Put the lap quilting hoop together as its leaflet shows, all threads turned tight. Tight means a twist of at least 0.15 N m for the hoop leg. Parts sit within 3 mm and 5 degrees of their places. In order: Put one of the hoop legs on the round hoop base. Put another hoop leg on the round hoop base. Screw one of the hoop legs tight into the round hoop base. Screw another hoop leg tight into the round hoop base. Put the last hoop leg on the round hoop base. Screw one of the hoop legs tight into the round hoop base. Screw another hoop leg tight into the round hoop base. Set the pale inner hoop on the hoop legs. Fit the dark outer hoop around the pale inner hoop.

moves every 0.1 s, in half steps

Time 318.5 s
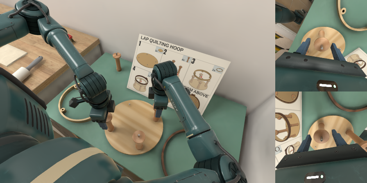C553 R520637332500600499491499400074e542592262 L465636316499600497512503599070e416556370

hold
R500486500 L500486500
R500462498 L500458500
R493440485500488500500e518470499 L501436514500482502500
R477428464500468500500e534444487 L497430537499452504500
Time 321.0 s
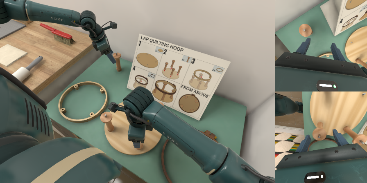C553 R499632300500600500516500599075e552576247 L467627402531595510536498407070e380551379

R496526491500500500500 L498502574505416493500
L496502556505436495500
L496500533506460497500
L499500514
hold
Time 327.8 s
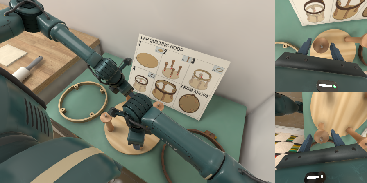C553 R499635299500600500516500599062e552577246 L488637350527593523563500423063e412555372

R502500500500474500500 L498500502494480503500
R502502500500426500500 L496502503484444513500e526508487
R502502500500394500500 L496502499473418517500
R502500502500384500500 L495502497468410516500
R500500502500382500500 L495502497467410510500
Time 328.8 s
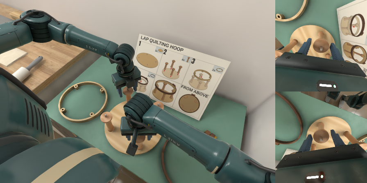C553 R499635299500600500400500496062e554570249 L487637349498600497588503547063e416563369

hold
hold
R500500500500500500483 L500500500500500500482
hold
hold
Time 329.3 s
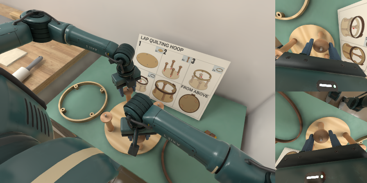C553 R499636299500600500400500494047e554570249 L487637349498600497587503548047e416563369

hold
R500500500500500500497
hold
R500500500500508500500 L500500500500508500500
R500500500500546500500 L500500500500550500500
R500500500500588500500 L500500498500594500500
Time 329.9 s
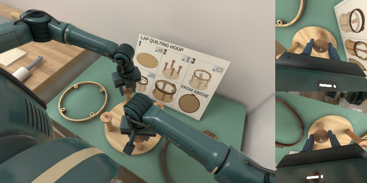C553 R499636299500600500402500519047e554571249 L487637349498600497597502524047e416563369

R500500500500606500500 L500500498498614500500
R500500500500610500500 L500500498498616502500
R500500500500610500500 L500500498500618502500
R500500500500610500500e495510497 L499500496498618500500
R498500500500610500500 L499500496498618500500
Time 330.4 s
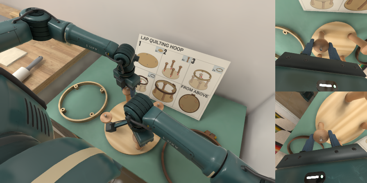C553 R500636299500600499466500594047e553575247 L487637349498600497566499424047e417561369

R498500500500610500500 L500500498498618500500
R498500502500610500500 L500500498500618502500
R498500502500610500500 L498500498500618502500
R500500502500610500500 L500500500498618500500
R500500502500610500500 L500500500498616500500
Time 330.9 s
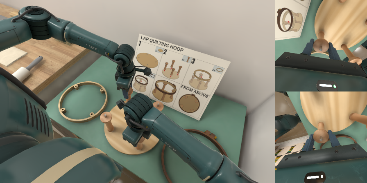C553 R499636299500600499564500577047e551580245 L487637349498600498461497408047e417560369

R500500502500610500500 L500500500498616500500
R500500502500610500500e497510494 L500500500498618502500
R500500502500610500500 L500500500498618502500
R500500502500610500500 L500500502498616500500
R500500502500610500500 L500500502498618500500
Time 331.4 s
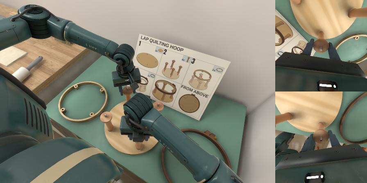C553 R499636299500600499599500483047e549584244 L487637349499600497400498494047e417559369

R500500502500608500500 L500500500500618502500
R500500500500610500500 L500500500500616502500
R500500500500610500500 L502500500498616500500
R500500500500610500500 L502500500498618500500
R500500500500610500500 L502500500500618500500
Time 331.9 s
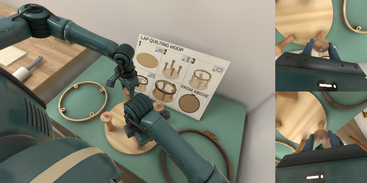C553 R499636299500600499536499407047e546590242 L487637349498600497450502586047e417558369

R500500500500610500500 L502500500500618500500
R500500500500610500500e489518494 L500500498500610502500
R500500500500610500500 L500500498500568502500
R500500500500602500500 L500500498498524500500
R500500500500564500500
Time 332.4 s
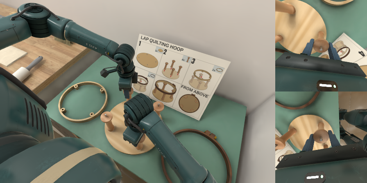C553 R499636299500600500443500418047e542596240 L487637349498600497511503599047e417558369

L500500498500500500500
R500500500500504500500
R500500500500500500500
R500500500500498500510 L500500498500498500510
R500500500500494500500 L502500498500494500500
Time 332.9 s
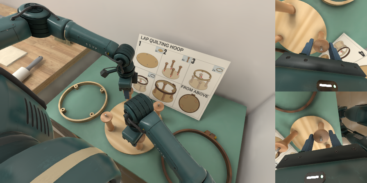C553 R499636299500600500440500420055e541596240 L487637349498600497511503599055e417558369

R500500500500486500500 L502500500500486500500
R500500500500468500500 L500500502500470500500
R500500500500448500500 L500502500500448500500
R500500500500422500500 L502502500500422500500
R500500500500398500500 L502500500502400500500
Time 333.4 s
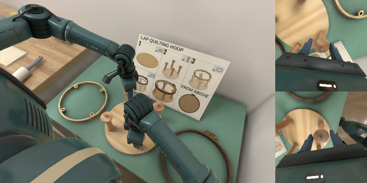C553 R499636299500600499486499401057e543594241 L487637349498600497462502593057e418559369

R500500500500390500500 L500498502502392500500
R500500500500386500500 L500500500500388498500
R500500500500388500500 L500500500500388498500e502500500
R500500500500388500500 L500500500502390500500
R500500500500388500500 L500500500502390500500
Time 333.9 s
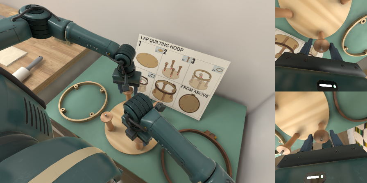C553 R499636299500600499580499440057e547587243 L487637349498600498401498513057e418559369

R500500500500386502500 L500500500500388498500
R500500500500386502500 L500500502500388498500
R500500500502388500500 L500500500502390500500
R500500500502388500500 L500500500502388500500e502496500
R500498500500386500500 L500500498500388500500
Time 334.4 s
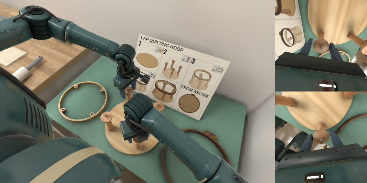C553 R499636299500600500591500542057e550582244 L487637349498600497440497420057e418560369

R500498500500386500500 L500500500500388500500
R500500500500386500500 L500500500502388498500
R500500500500386500500 L500500500502388498500
R500500500500388500500 L500500500502390500500
R500500500500388500500e510478508 L500500500500390500500
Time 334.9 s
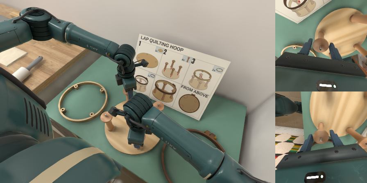C553 R499636299500600500507500600057e552578246 L487637349498600497539498408057e417561369

R500500500500386500500 L500500500500388500500
R500500500500386500500 L498500500502388500500e502500500
R500500500500386500500 L500500500502388500500
R500500500500388500500 L500500500502390498500
R500500500500388500500 L500500500502390500500
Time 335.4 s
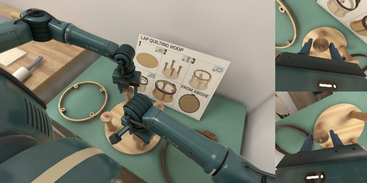C553 R499636300500600500415500553057e553573248 L487637349498600498599501489057e417562369

R500500500500388500500 L500500500500388500500
R500500500500396500500 L500500500500396498500
R500500500500434500500 L500500500500436500500e500498500
R500500500498476500500 L500500500500478500500
L500500500
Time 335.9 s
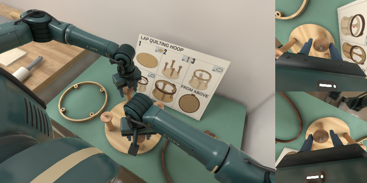C553 R499636299500600499400500494057e554570250 L487637349498600497588503548057e417563369

hold
R500500500500502500488 L500500500500502500488
L500500500
hold
hold
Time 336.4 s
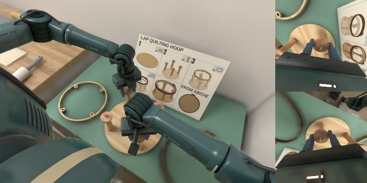C553 R499636299500600499400500495047e554570250 L487637349499600497588503547047e417563369

R500500500500508500500 L500500500500508500500
R500500500500546500500 L500500500500548502500
R500500500500588500500 L500500500500592502500
R500500500500606500500 L500500500498614500500
R500500500500608500500 L500500500498618500500
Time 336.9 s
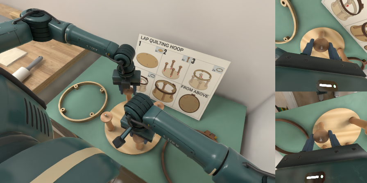C553 R500636299500600499417500557046e553573248 L487637349498600497598501480047e417562369

R500500500500610500500e497508496 L500500500500616500500
R500500500500610500500 L500500500500618500500
R500500500500608500500 L500500500498618502500
R500500502500610500500 L500500500498618502500
R500500502500610500500 L500500500500616500500
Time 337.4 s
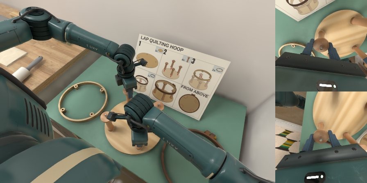C553 R500636299500600500507500600046e552576246 L487637349498600497526498404047e417561369

R500500502500610500500 L502500500498616500500
R500500502500612500500 L502500500498618500500
R500500502500610500500 L502500498498618500500
R500500502500610500500 L502500498498618500500
R500500502500610500500 L502500498498618500500
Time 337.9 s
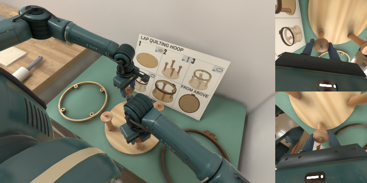C553 R500636299500600499590500544046e550581245 L487637349498600497425497434047e417560369

R500500502500610500500e495512497 L499500496498616500500
R500500502500610500500 L499500496498618502500
R500500502500610500500 L499500496498618502500
R500500502500610500500 L499500496498618502500
R501500504500610500500 L499500496498618502500
